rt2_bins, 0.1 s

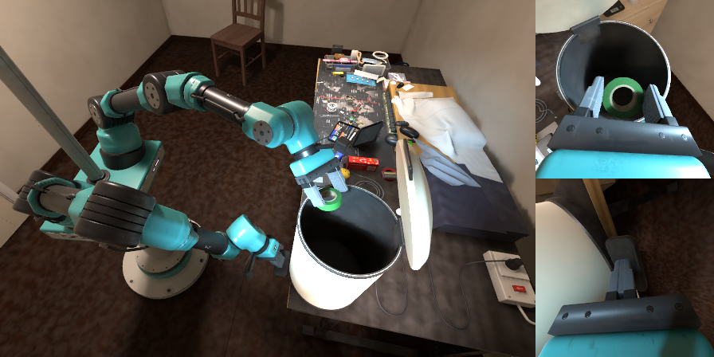R 727 -275 28, 62 -18 -76, -74 21 -64, 0. L 828 -249 405, 51 -62 -60, -78 -63 -1, 61. Camera 711 -596 892, -5 62 -79, 100 7 0

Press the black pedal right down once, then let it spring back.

0 128 128 128 128 128 128 255 128 124 124 128 128 128 116
